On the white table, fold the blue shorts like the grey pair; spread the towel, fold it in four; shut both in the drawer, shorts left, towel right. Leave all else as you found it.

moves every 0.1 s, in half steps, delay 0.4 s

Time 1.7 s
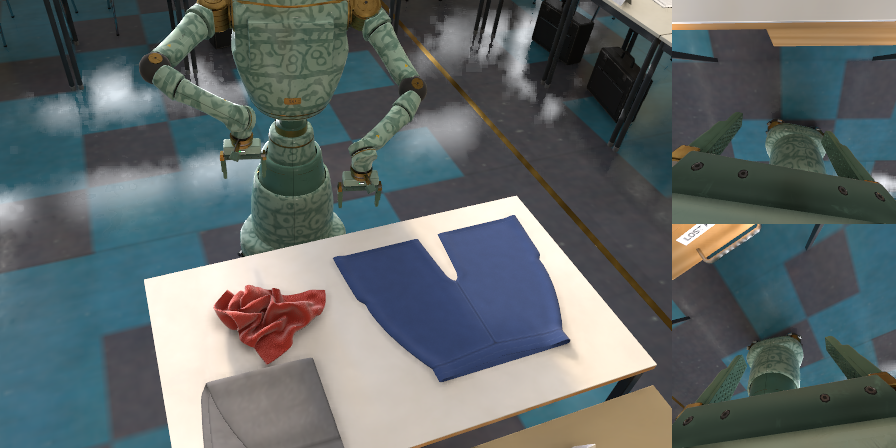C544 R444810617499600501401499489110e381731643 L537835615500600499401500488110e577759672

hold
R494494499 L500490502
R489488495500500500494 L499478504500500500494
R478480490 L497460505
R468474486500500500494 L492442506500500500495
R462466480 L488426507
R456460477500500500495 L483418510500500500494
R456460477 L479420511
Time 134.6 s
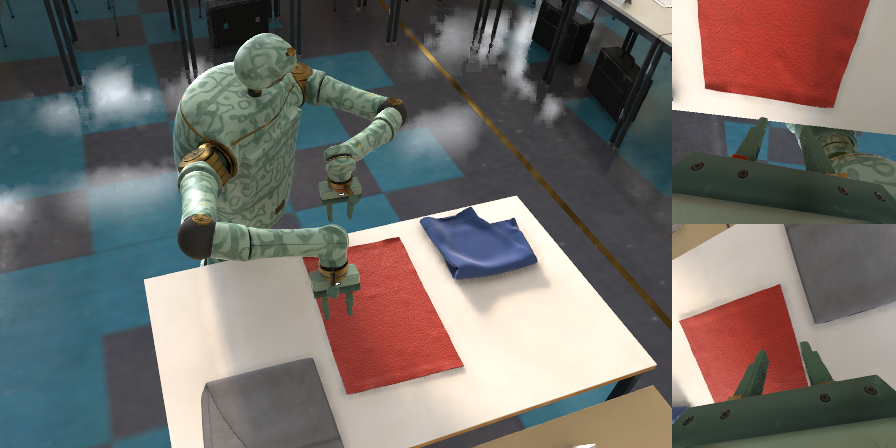C544 R519797470511598481403507478046e444725468 L519801561505600502403505477046e556749622

R513540463495500498500 L465538477
R514552465 L465546477
R515562466496500497500 L466554479
R514568469496500497500 L467556482e473550480
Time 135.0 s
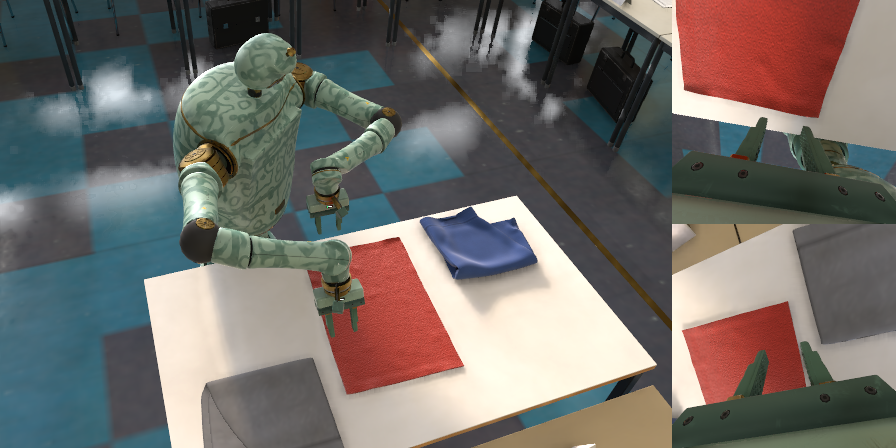C544 R522801461514596477404507473046e445728467 L512806554506600502404507473046e551751613

R512566474496500497500 L470554488e473550486
R512560479 L473548490
R508546485497500499500 L480536494
R504532489 L486526498
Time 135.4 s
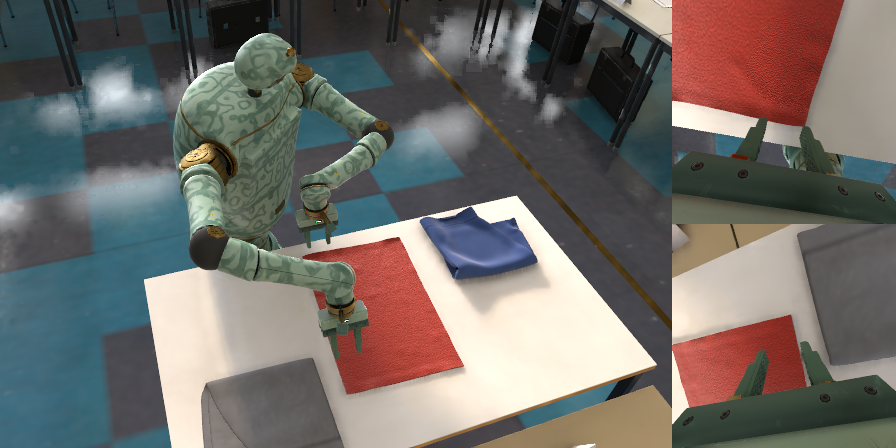C544 R525813454515596474404507472046e449733467 L505817550506600502404507473046e546758606

R502514495 L493512499
R500504500499500498500
hold
hold
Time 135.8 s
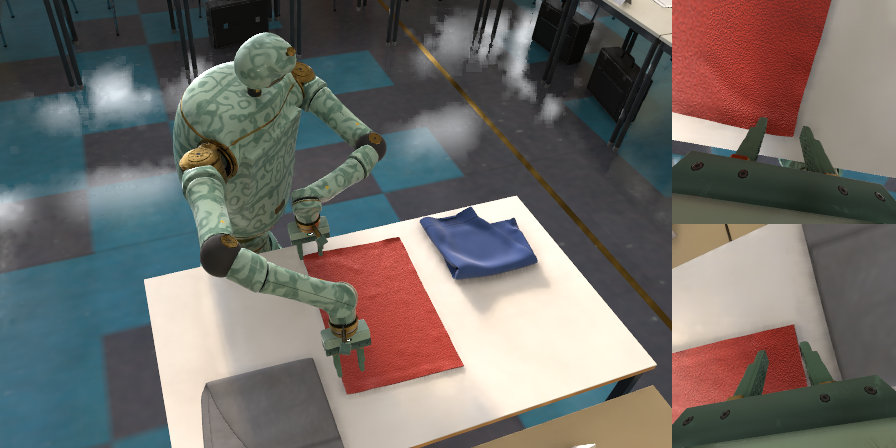C544 R527825449515595473404507472046e454740468 L500826548506600502404507473046e541767603

hold
hold
R501496502
R503496501
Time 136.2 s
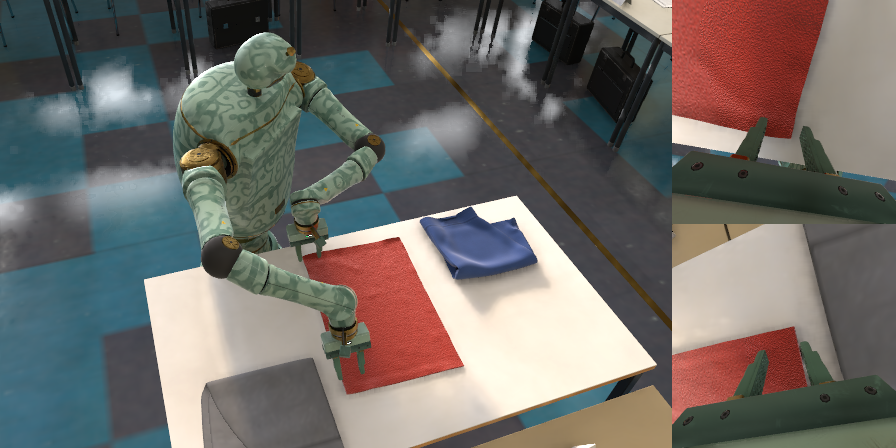C544 R527826449516595472404508472046e454741468 L499827547506600502404506473046e541768603

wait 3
R497502499 L498504501
R497510499 L500510500
R496516500 L500514500
R496518500 L500514500
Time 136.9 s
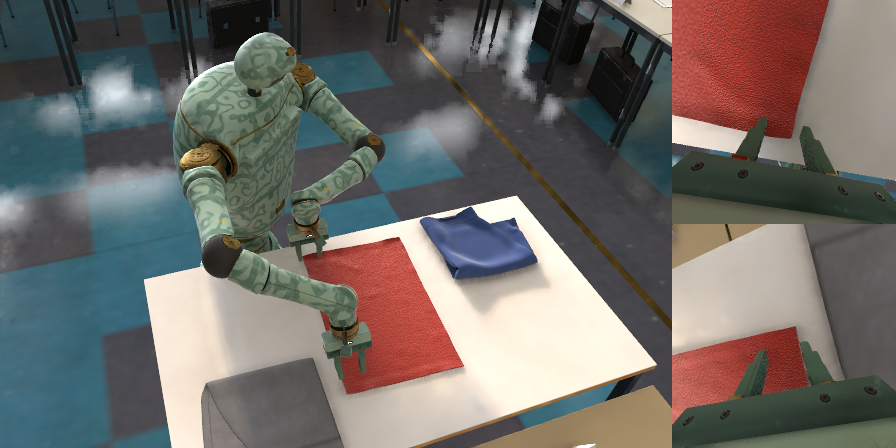C544 R528825449516595472404508472046e454741468 L499827547506600502404506473046e541768603

R495518498 L500514500500498500500
R496518497 L500514500
R497516499 L499514498
R496518500 L499514498
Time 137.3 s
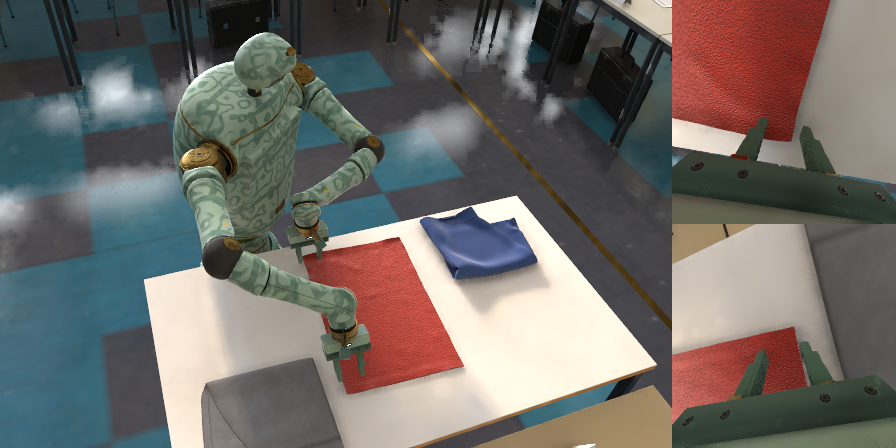C544 R527828449516595472404508472046e455742468 L499829547506600502404506473046e540769603

R496516500 L500512500498500501500
R498510501 L500508500
R500504500 L498506501
R500504500 L498506501
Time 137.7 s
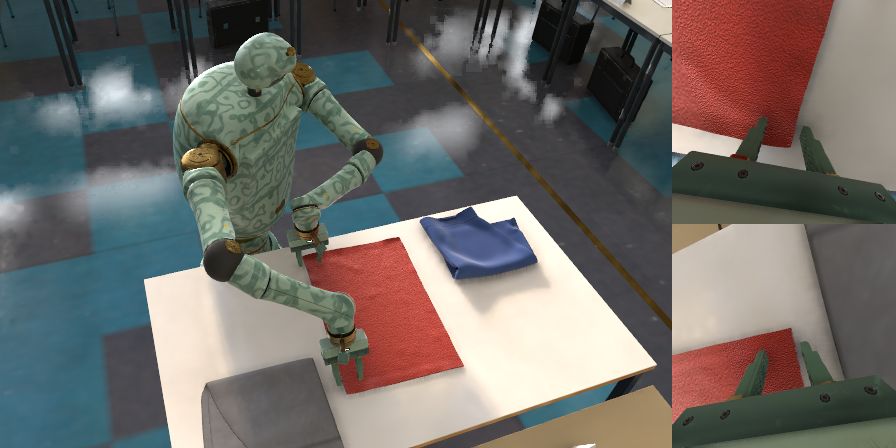C544 R526832448516595472404508472046e455744468 L499832547506600502404507472046e539771604

R500506500
hold
hold
hold
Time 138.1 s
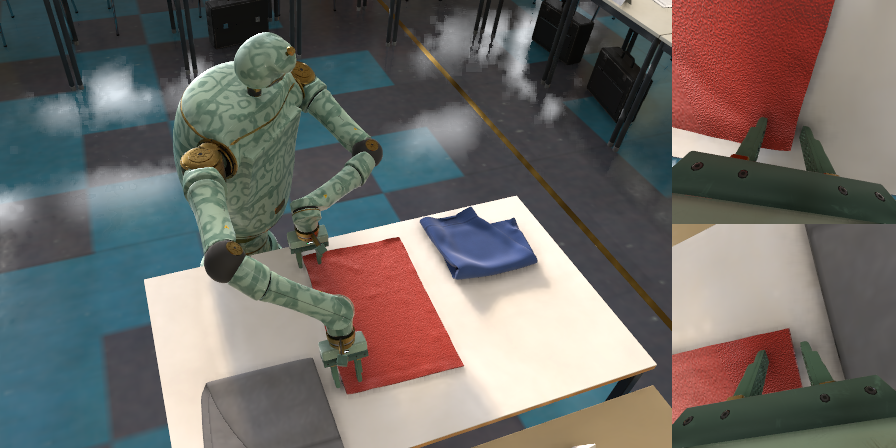C544 R526834448516595472404508472046e455745468 L499834547506600501404506472046e539773604

L498504501
R500504500
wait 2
R500504500502500499496 L501504502502500499496
R503504501501500497500
R505504502500500496495 L504504503501500497495
R507504501 L505504502501500497500
R507504501503500496492 L507504501501500497493
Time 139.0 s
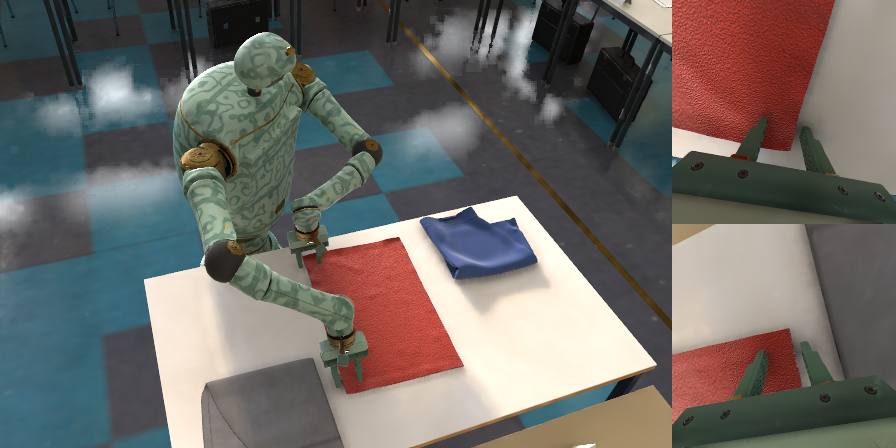C544 R526834448515595472404507472046e456745468 L499834547506600501404506472046e539773604

R508504503502500495500 L508506503503500496500
R505504502502500495497 L508506503503500496497
R507504501502498495500 L508506503
R510506502502498495494 L511504504501500497494
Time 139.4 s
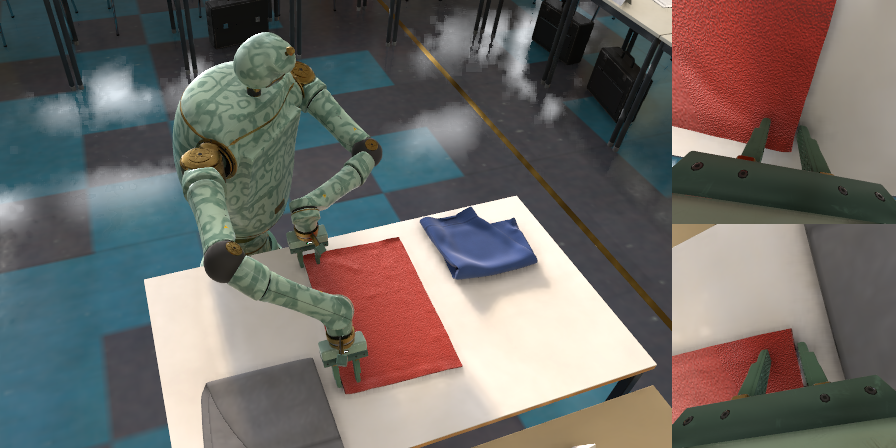C544 R526834448516595472404508473039e455745468 L499834547507600502404507472038e539772604

R510504502 L511506504502500495500
R507504501500500496495 L508506503502500495497
R510504502502500495500 L508506503
R509504500502500495495 L510506502503500496494
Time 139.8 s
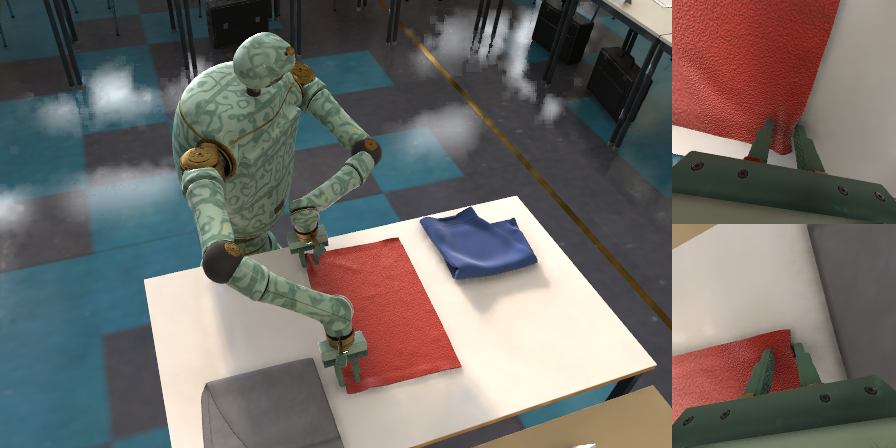C544 R527834448518595473404511473029e455745468 L500834547509600502404509472029e539772603

R510504502 L511506504502500495500
R507504501500500496495 L510504502502500495496
R507504501 L511506504
R507504501502500495497 L508506503501498497497
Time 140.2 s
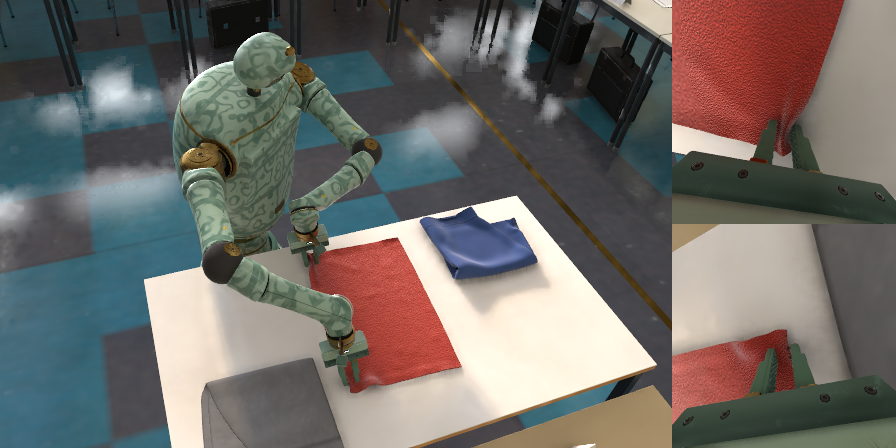C544 R528834449520594474405513473020e454746468 L501833547511599503405511472021e539771603

R509504500 L508506503503498496500
R506504499501498497497 L508504503503500496497
R507504501501500497500 L508506503
R504504500500500496500 L506506504501500497500
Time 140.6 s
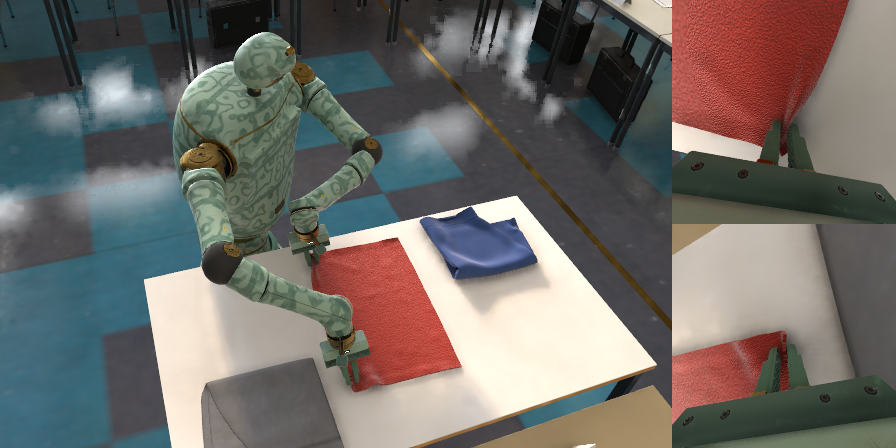C544 R529834449522594474405515473012e454746468 L502834548513599503405514473012e539770603

R503504501 L506504504
R503504501501500497500 L506504504501500497500
R503504501502500499490 L505506502501500497490
hold
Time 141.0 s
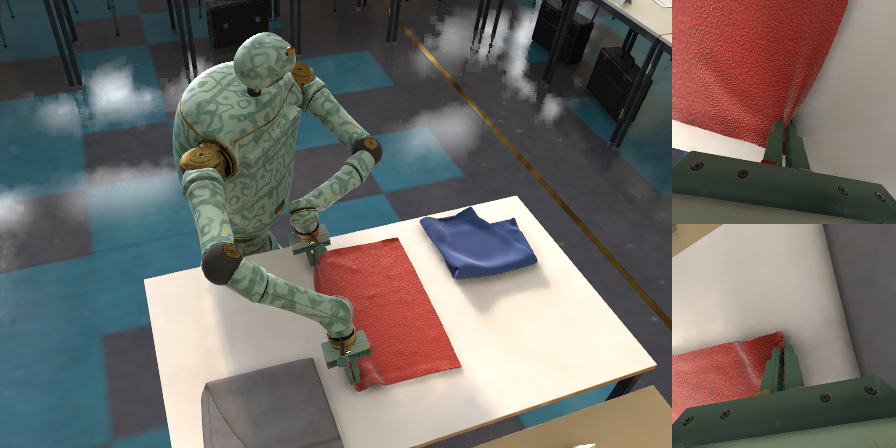C544 R530834449525594475405518473004e454747468 L503834548515599504405516473006e539769602

hold
R499506498 L503504501
hold
L503506501
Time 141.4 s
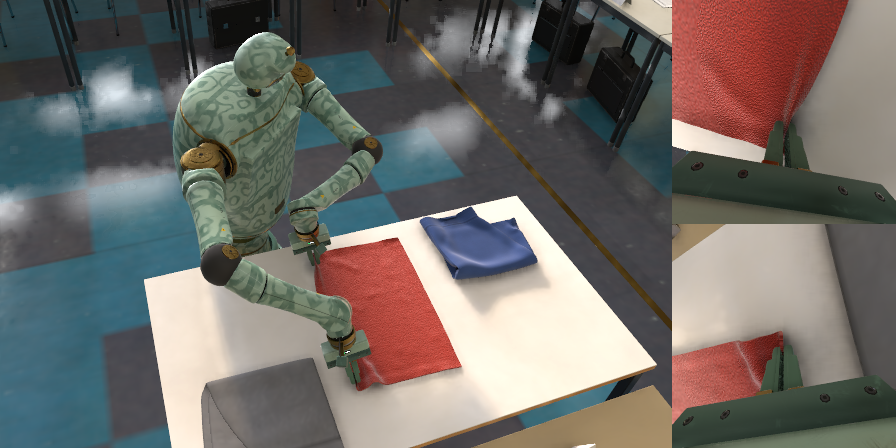C544 R531834450527593476406520473003e453747467 L504834548517598504405518473005e539769602

R499504498
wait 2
R499500498 L503502501
R499496498 L503496501
R500488500 L503490501503500501500
R500480500 L503482501
R500476500499500503500 L503476501502500504500
R500474500500500504500 L504474503
R503472501498500505500 L504474503500500504500
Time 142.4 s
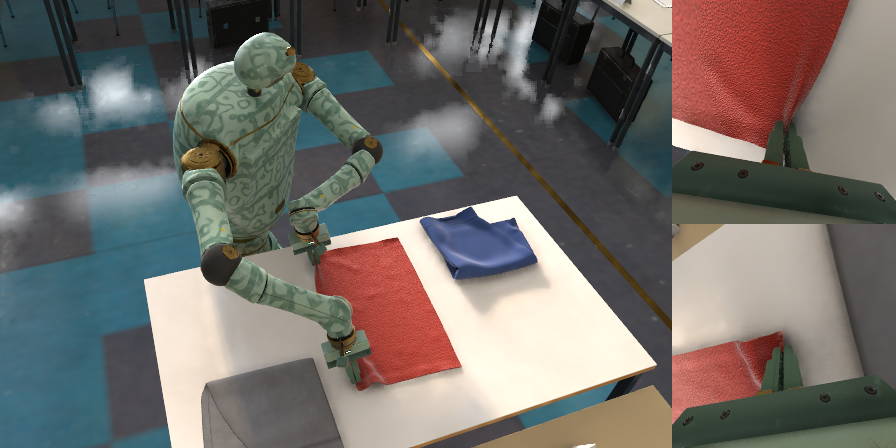C544 R531834449527593476406520473003e453747467 L504833548518598505406518473005e539768602

R503474501497500508500 L505476502499500507500
R505474502495502509500 L508476503498498510500
R506474504495502509500 L508476503498500510500
R508472503495500509500 L511476504497500508500
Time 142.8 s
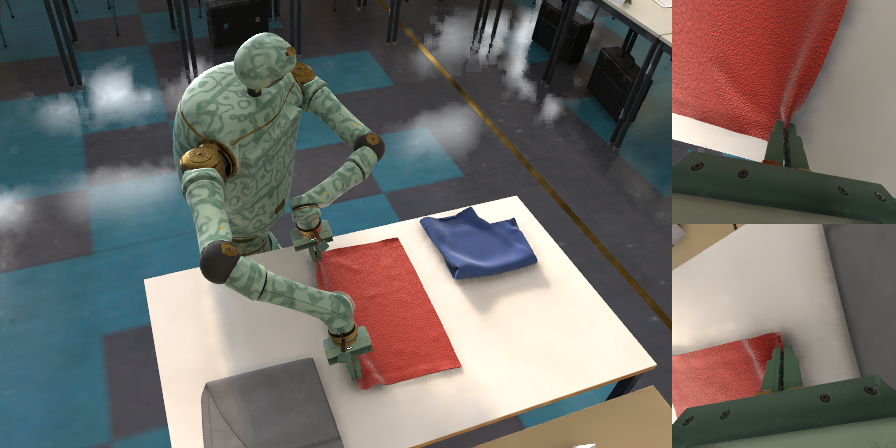C544 R531829449525594476406518473003e453744467 L505829548516599506405517473004e540765602

R508474503497500508500 L511478504497500508500
R509474505497500508500 L513480505497500508500
R510476506495500509500 L513480505498500510500
R512478506494500507500 L512482507497500508500
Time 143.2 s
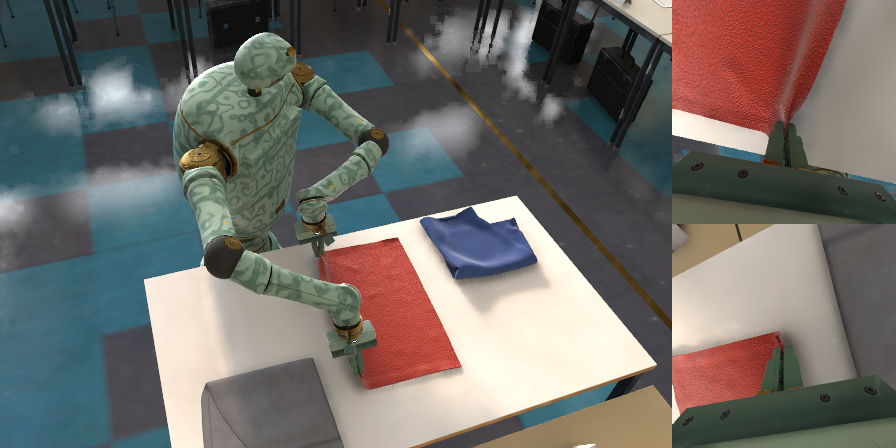C544 R532824450520594473405512473003e456741468 L506824549510599504404511472004e543763605

R511480504496500506500 L512484506497500508500
R508484503498500505500 L509488505498500505500
R505488502 L505492502500500504500
R501494502499500503500 L504496503e503508507
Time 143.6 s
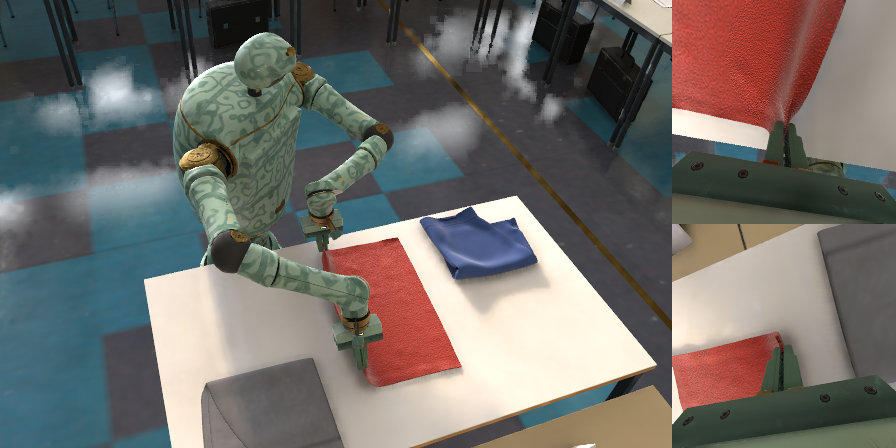C544 R534819450514595471404506472003e460738470 L509819549504600502404505472004e547762609

hold
hold
hold
hold
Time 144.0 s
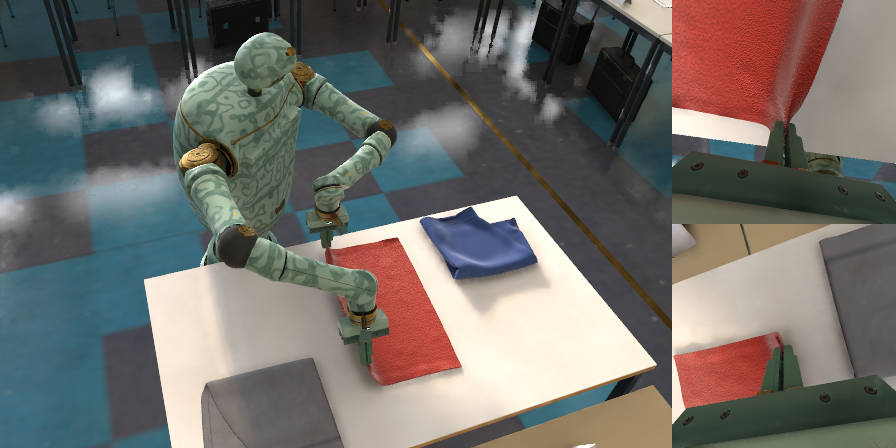C544 R536815451511595469404502472003e463736471 L511817550500600501404500472004e549761611

L498498501498500501500
hold
L500500500
hold
hold
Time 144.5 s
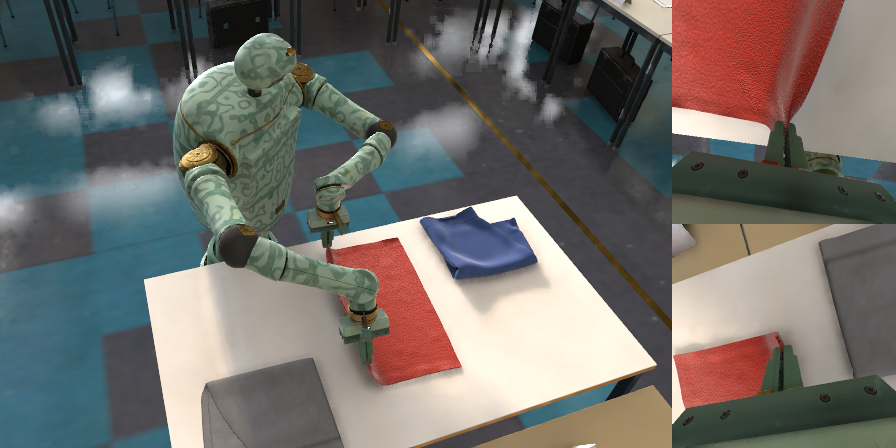C544 R536815451510595469404501472003e463736471 L512817551500600501404500472004e549762612

L498498501
hold
hold
B501501501
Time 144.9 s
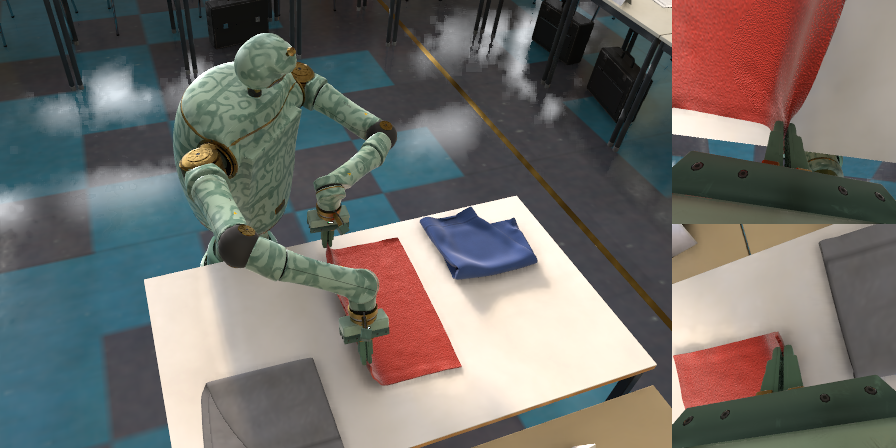C544 R536815451510595469404501472003e463736471 L512816550500600501404500472004e549762612

B504503501
B508507500
B511510500
B514513500
B517516500
B519518500
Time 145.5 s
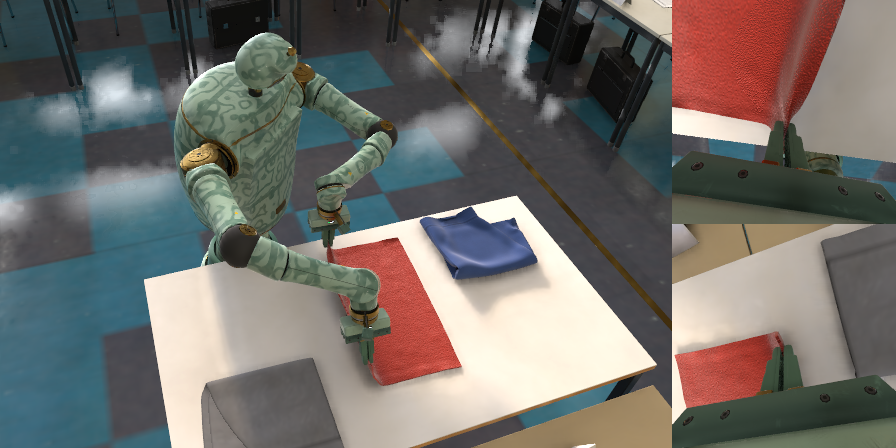C544 R537815451510595469404501472003e464736472 L513816551500600501404500472004e550762613

B521520500
B523521500
B524522500
B524523500
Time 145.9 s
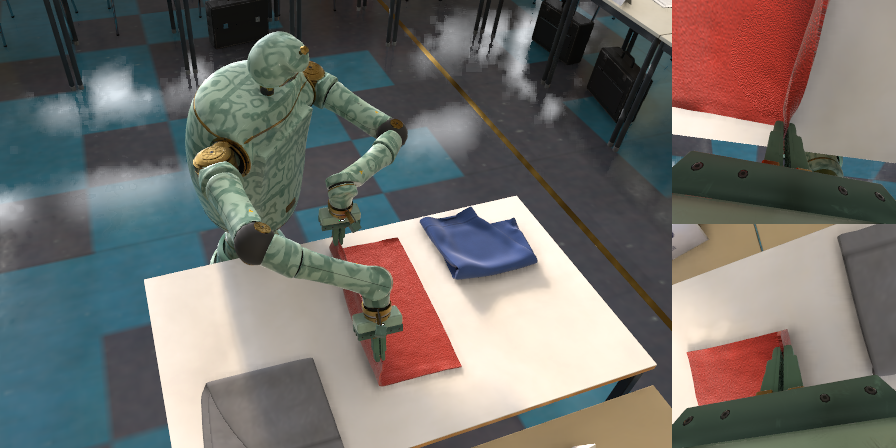C544 R546815454510595469404501472003e472736474 L521816553500600501404500472004e557762615

B524523500
B523521500
B522520500
B521519500
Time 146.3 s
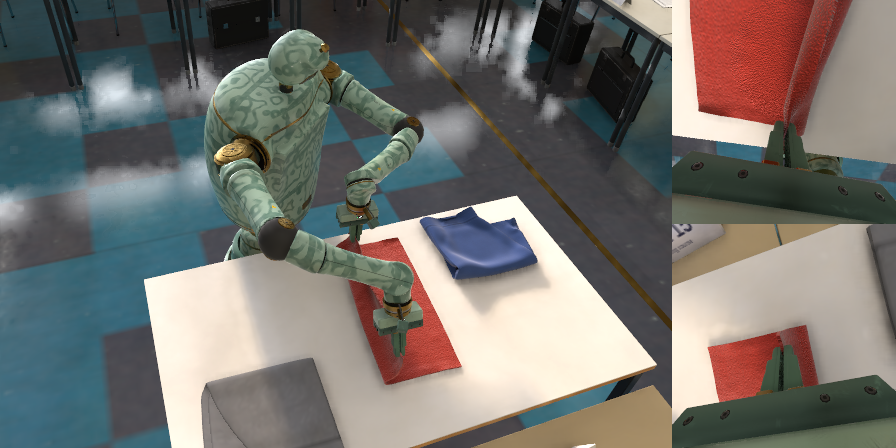C544 R558815458510595469404501472003e484736478 L534816557500600501404500472004e570762619

B518517500
B515514500
R498498501 B512511500
B509508500
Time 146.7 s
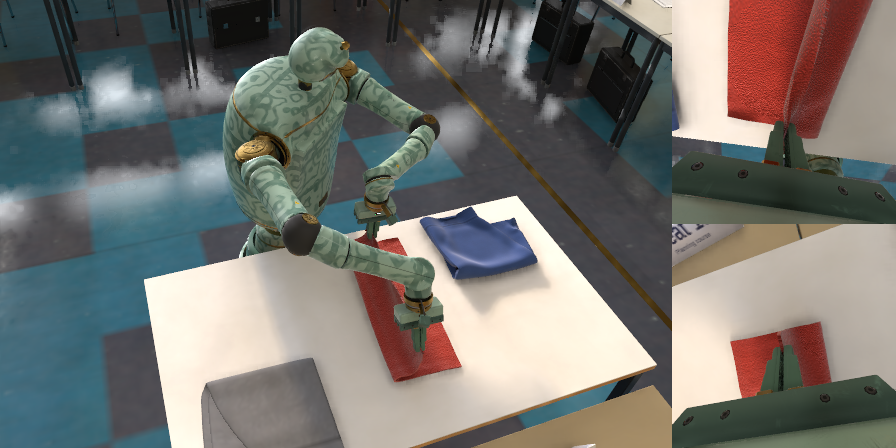C544 R571815462510595469404501472003e497736482 L546816561500600501404500472004e582762623

B506505500
hold
hold
hold
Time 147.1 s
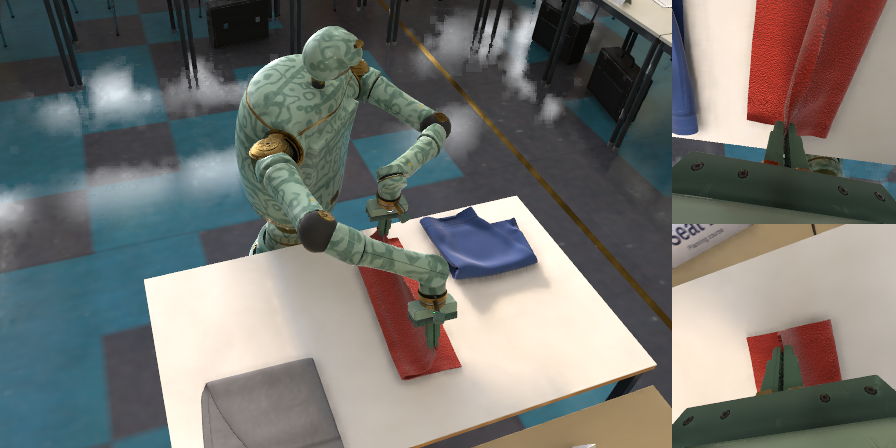C544 R579815464510595469404501472003e505736485 L554816564499600501404500472004e591762625

hold
hold
hold
hold
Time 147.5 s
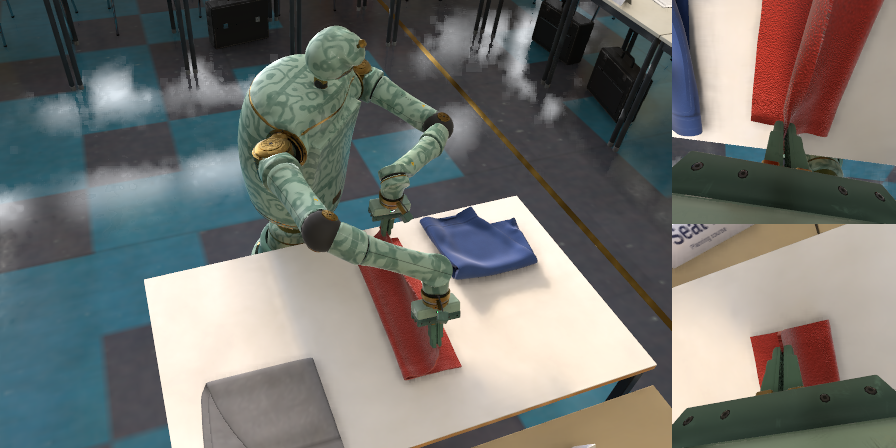C544 R580815465510595469404501472003e507736485 L555816564500600501404500472004e593762626

R504500503 L501500502499500503500
R508502503499500503500 L503502501497500508500
R513504505496500506500 L504504503494500511500
R516506506495500509500 L505504502493500514500
R519508507495500509500 L506506504493500519500
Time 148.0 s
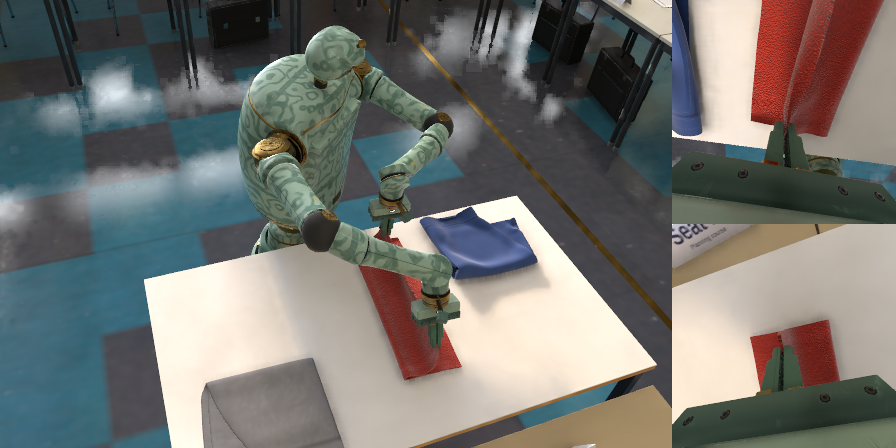C544 R580815465510595469404501472003e507736485 L555816564500600501404500472004e593762626

R519510509495500509500 L508508503494500520500
R519512509495500509500 L508510503492500521500
R519512509493500510500 L508512503492500521500
R519512507494500511500 L505512502492500521500
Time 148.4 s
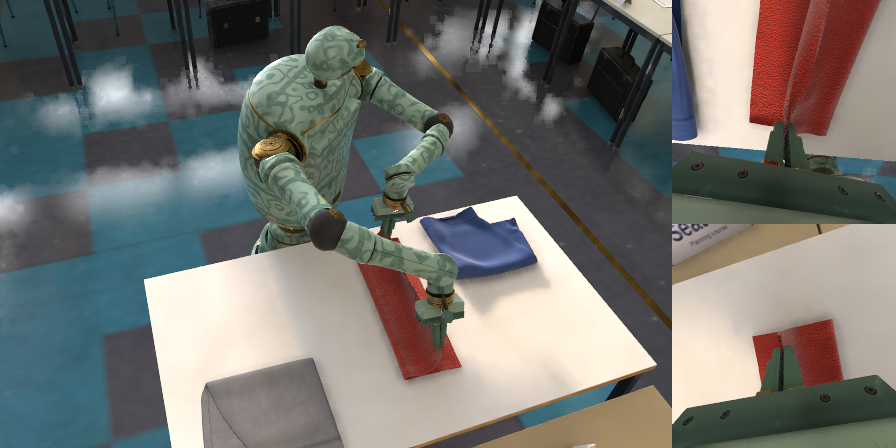C544 R582816465507594468404497472003e512737487 L556817564493600498404492472004e594766630

R516514506496500511500 L505510502492500521500
R516514506495500509500 L506510504491500519500
R513514505494500511500 L505512502491500519500
R513514505494500511500 L505514502492500521500
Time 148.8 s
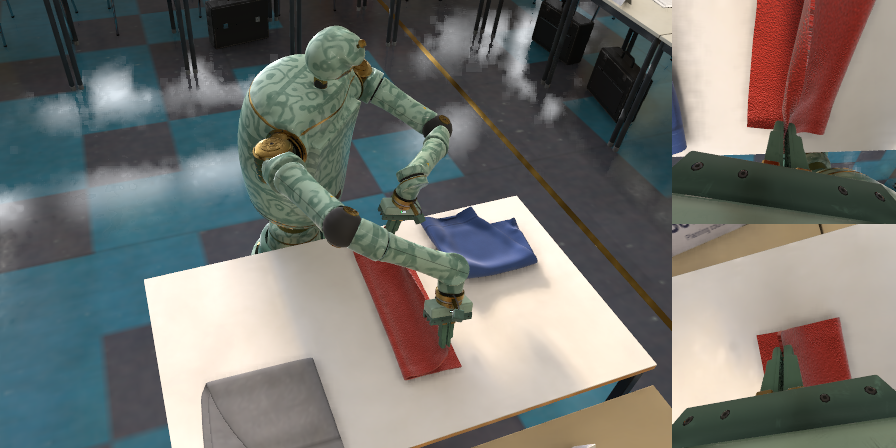C544 R587819467501593465404490472003e520739492 L558819565478597493407477473004e595772637

R511518506496500511500 L505514502492500521500
R511520504496500511500 L505514502492498521500
R509518505494500511500 L504514503492498521500
R509516505494500511500 L504516503491500519500
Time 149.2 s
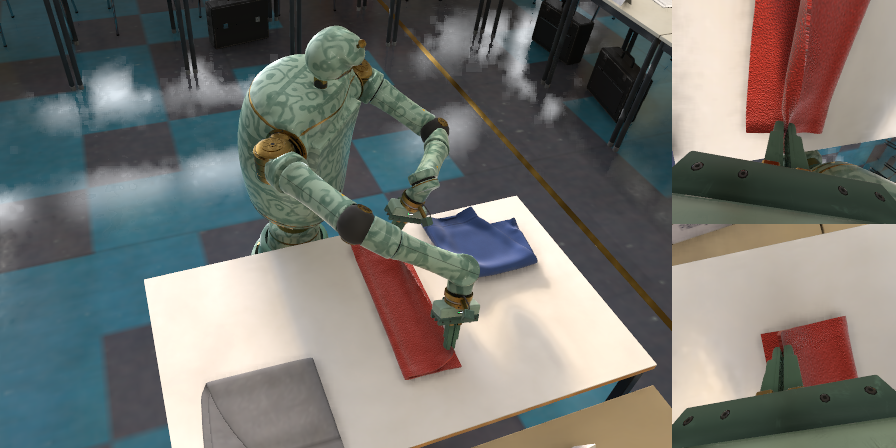C544 R590822468493592462406482473002e528742498 L560822565464592488411462475004e594778643

R506514504495500509500 L504514503492500517500
R504512503497500508500 L501510502495500513500
R501508502 L500506500498500510500
R501504502
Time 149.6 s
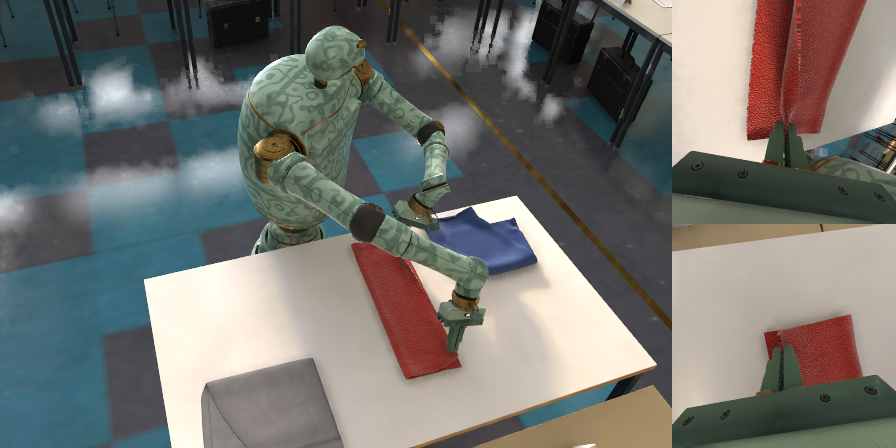C544 R593826469486590459407473473002e535748506 L561825566450585483418447477004e592784647

hold
hold
hold
R498498501500500500510 L498500501500500500510
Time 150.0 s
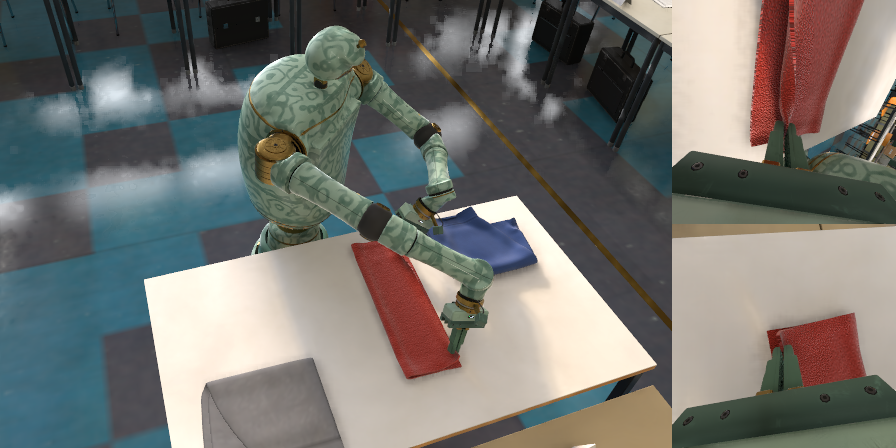C544 R594828469481588457409468474002e540754512 L562828566442579480424439479004e590788649

L498500501500500500508
hold
hold
R500500500500500500509 L500498500500500500510
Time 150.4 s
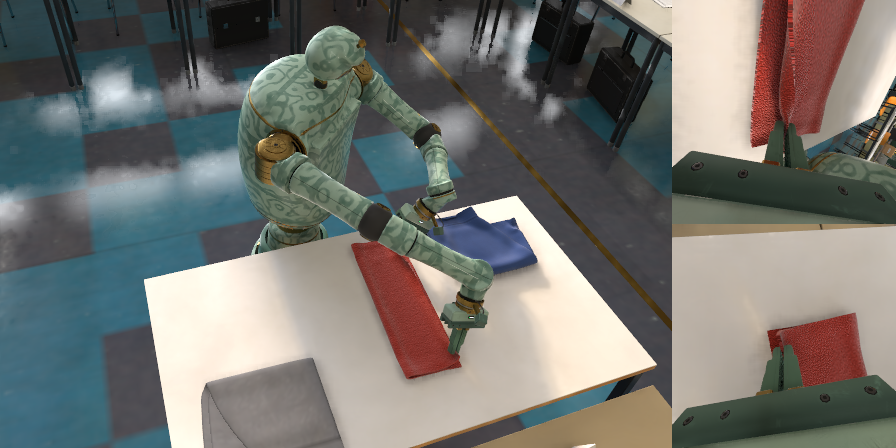C544 R594829469481588457409468474002e540754513 L562828566442579480424438479004e590788649

hold
hold
R498498501
hold
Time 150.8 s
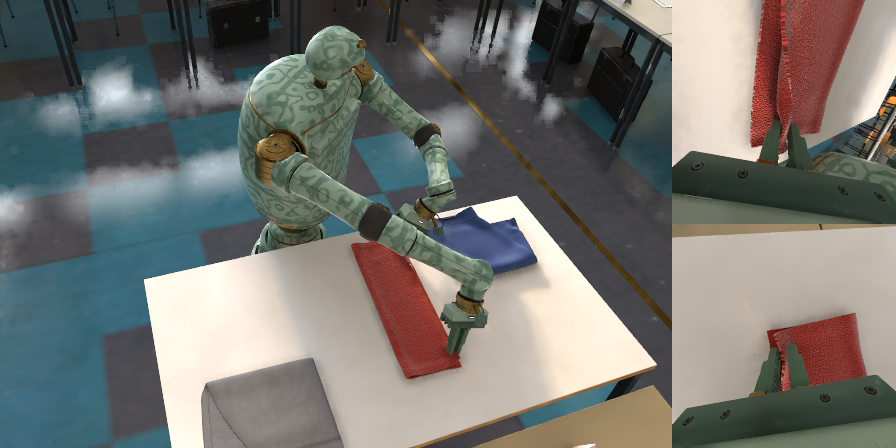C544 R594829469481588457409468474021e540754512 L561828566442579480424438479012e590788649

R502494499501500497500 L501496502500500496500
R505492502504500494503 L502492504503500492503
R508490503504500489500 L509492505505500487500
R512488503503500488504e488488479 L514496507505500482506
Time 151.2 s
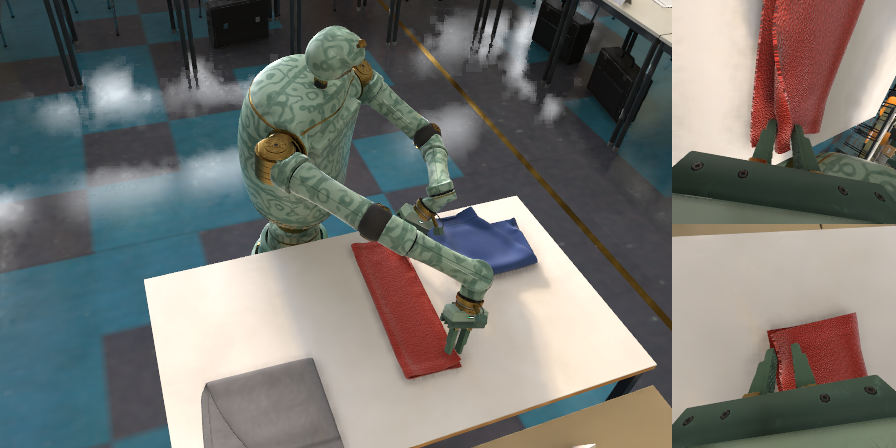C544 R594829469481588457409468474021e540754513 L562828566442579480424438479022e590788649

R519486507505500487500e487492482 L522498509506500480500
R519484509506500484500 L527498511509500476509
R516480506508504483500 L529496511509500476500
R506476504508508483504 L528494509508500479500
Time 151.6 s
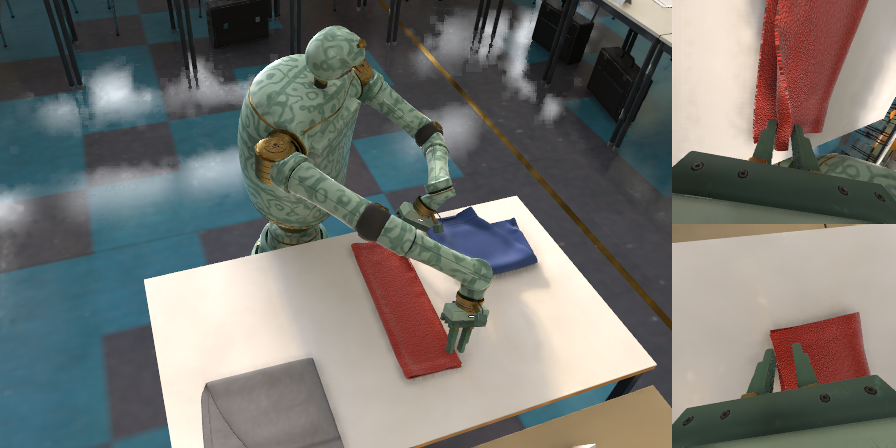C544 R595827469486590459407473473028e538752510 L563827566448583482420444478022e592786649

R496472502509512482500 L529492511508500479500
R491470500509514481500 L529488511508500479504
R485466496509516481500 L528486509507500481500e508478494
R480468496509516482504 L527484510507500481500e506480495
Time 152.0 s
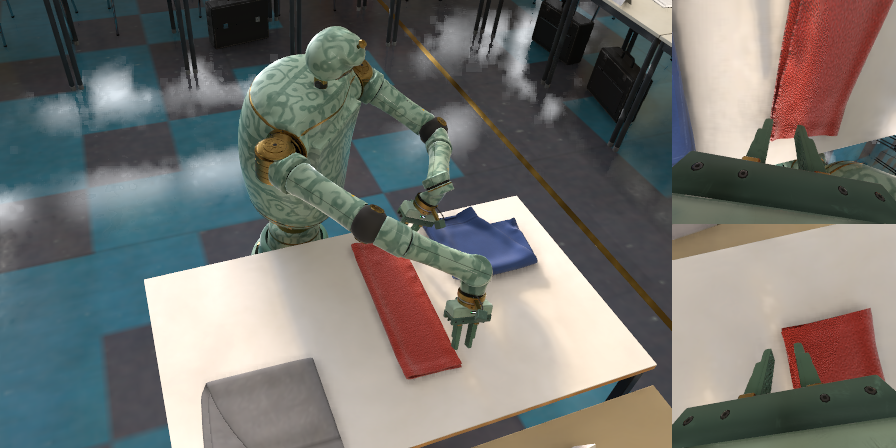C544 R599824471495593463405485474032e535750506 L568826568462591486412459475031e594781648

R479470497510518484500 L523484511507500481500
R478474495509520487500 L521482512506500484500
R477476493509522491500 L519480511504498489500
R474478492509524496504 L516478510503496492504
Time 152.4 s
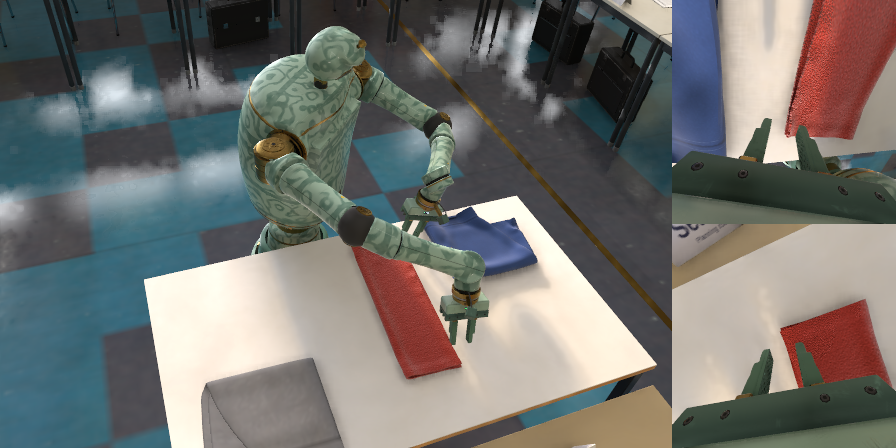C544 R597818470504595469401499484036e528744498 L575824570475596491407474473035e597776647

R472480493507524497500 L512478512504496494500
R472480491507524497500 L513476514505496496500
R470480488508526498500 L511474515503496496500
R470480488508526498504 L511472515502496495500
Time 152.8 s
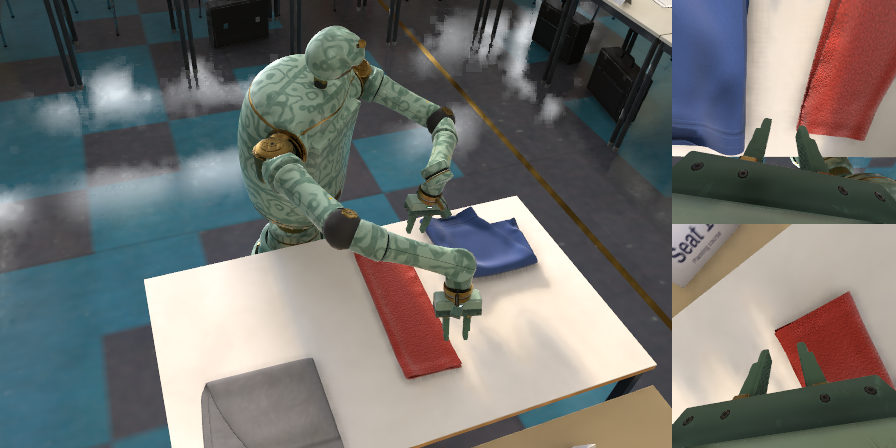C544 R592813469508596474400508499040e519740491 L579820572485599494405484472036e599771647

R468482488507526497500 L511472515502496495500
R467482487507524497500 L511470515502494495503
R466484485508524498500 L509468518502496495500
R464484484508524498503 L509466520504496494500
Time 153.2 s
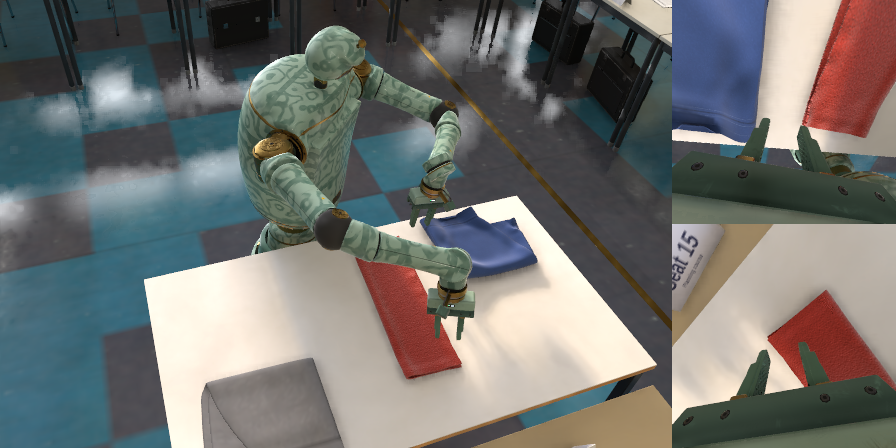C544 R586809467506597478402510518044e514738488 L582815575489599496406488469039e601766648

R462486485507524497500 L509466518505496496500
R461486483507526497500 L507464519503496496500
R460488481508526498500 L505462520502496495500
R460490481508524498504 L503462521502496495503
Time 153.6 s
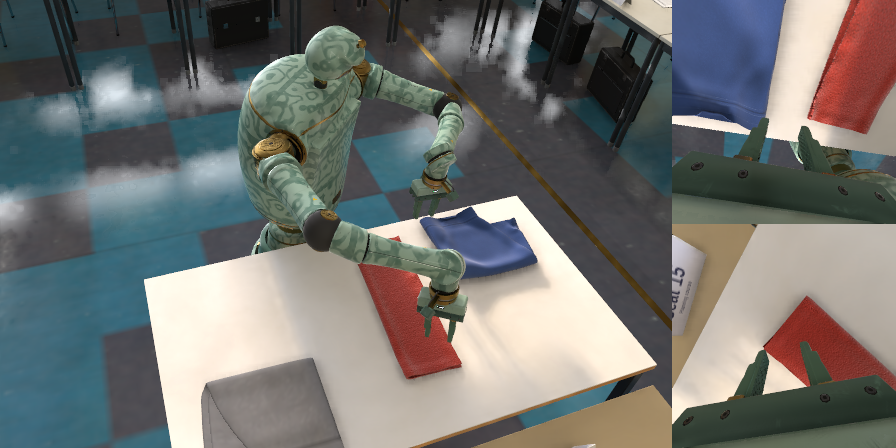C544 R580806464504598482407510536047e508736486 L584809579493600497406492465042e603761651

R462492480505522497500 L502464519502496495500
R466494483505520497500 L501468517503496496500e503476512
R474496488504514498500 L500474513503496496500
R481498491503510501500 L500482509
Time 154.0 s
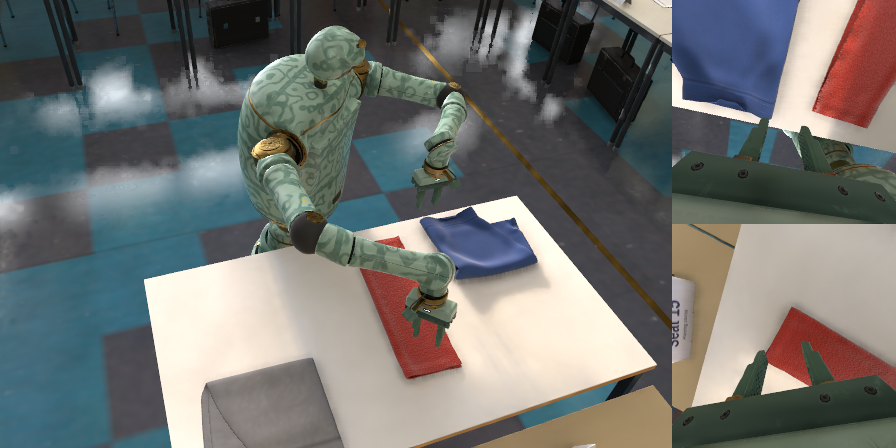C544 R572803460504599487416510553051e501735483 L586801582497600498407497462042e604753653

L498490505
R497498499502502499500
hold
R498498501500500500500
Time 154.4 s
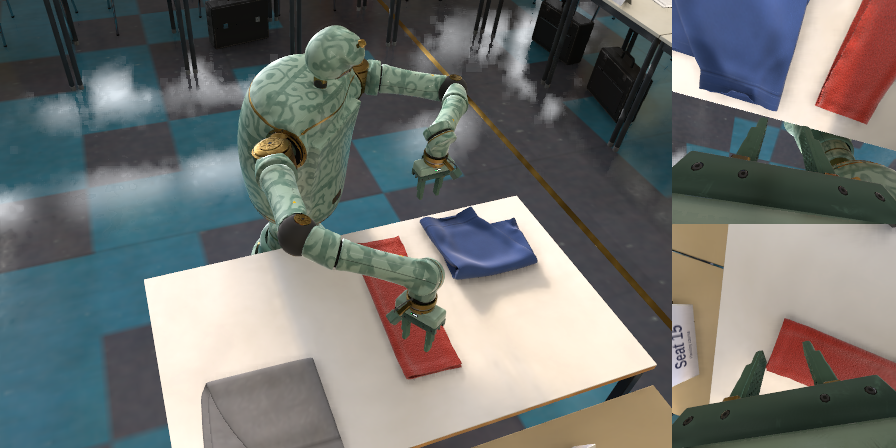C544 R565802457504599490423509564052e494735481 L586795586500600499408500460045e605748655

hold
B503502500
B507505500
B512508500
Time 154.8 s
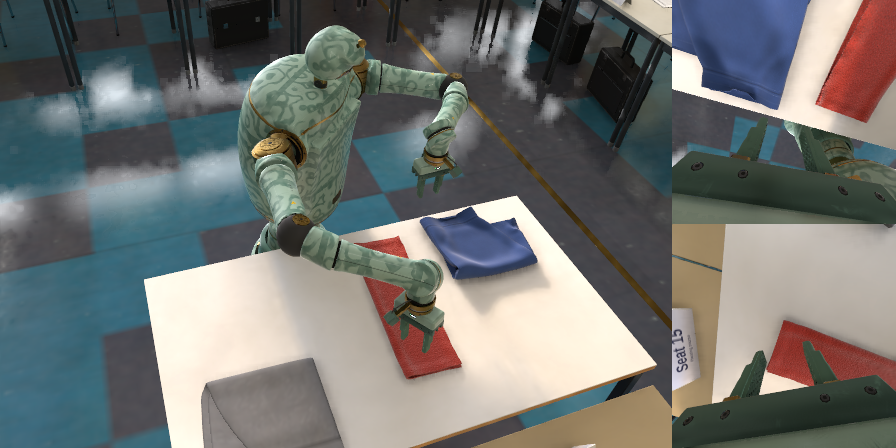C544 R565802457504599491425509565052e494735480 L586794586500600500409500460045e605746656

B516510500
B519512500
R500500500 B520513500
B520514500
